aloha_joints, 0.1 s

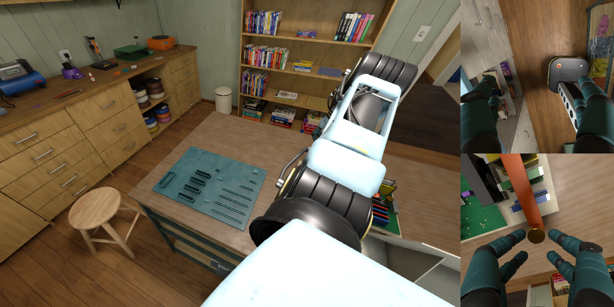R joints 5 113 -84 57 -15 52 110, 100 -784 158, -2 -8 -100, 99 -16 0, 30, tips 19 -23 131, 19 23 131, -19 22 131, -19 -22 131. L joints 99 104 -96 139 -90 93 -55, 300 357 230, 0 0 -100, 0 -100 0, 112, tips 19 66 131, 19 -66 131, -19 -66 131, -19 66 131. Torso joints 755. Base. Head -55 44. Camera 98 -68 659, 41 -59 -70, -82 -57 0
[1.720, 1.810, -1.678, 2.422, -1.568, 1.620, -0.957, 1.00, 0.019, 0.066, 0.131, 0.019, -0.066, 0.131, -0.019, -0.066, 0.131, -0.019, 0.066, 0.131, 0.087, 1.969, -1.469, 1.000, -0.254, 0.907, 1.916, 0.27, 0.019, -0.023, 0.131, 0.019, 0.023, 0.131, -0.019, 0.022, 0.131, -0.019, -0.022, 0.131, 0.755, 0.000, 0.000, 0.000, -0.958, 0.769]

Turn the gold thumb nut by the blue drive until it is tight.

[1.720, 1.810, -1.678, 2.422, -1.568, 1.620, -0.957, 1.00, 0.019, 0.066, 0.131, 0.019, -0.066, 0.131, -0.019, -0.066, 0.131, -0.019, 0.066, 0.131, 0.243, 1.963, -1.509, 1.000, -0.339, 0.919, 1.316, 0.27, 0.018, -0.023, 0.131, 0.019, 0.023, 0.131, -0.019, 0.023, 0.131, -0.019, -0.022, 0.131, 0.755, 0.000, 0.000, 0.000, -0.958, 0.769]
